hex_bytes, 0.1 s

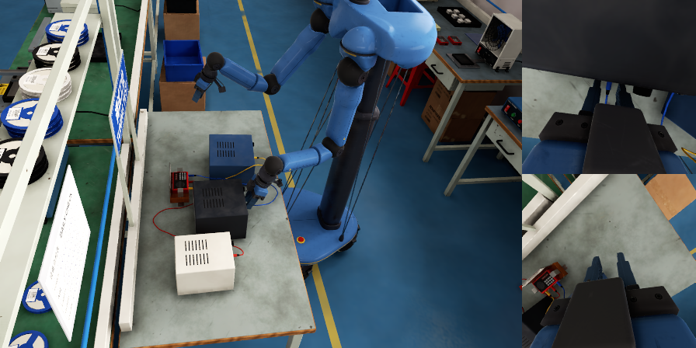R -196 1084 1628, -36 92 13, 35 0 94, 30. L 61 1288 1177, -39 92 -7, -18 0 98, 30. Base. Camera 1352, 6 69 72, 100 -9 0

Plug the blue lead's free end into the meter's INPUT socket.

800800800800800800AD57F4801776800800800AD8800800800
